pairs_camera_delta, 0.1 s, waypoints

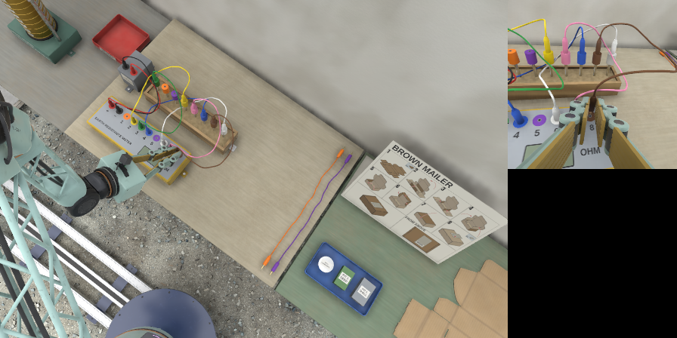R -270 -49 1203, 57 -35 75, 64 75 -14, 11. Camera 1282, 9 -26 -96

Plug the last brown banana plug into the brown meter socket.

position x=-2 y=+5 z=+17 rotation rx=+0.4 ry=+0.1 rz=-0.1 grip=-11
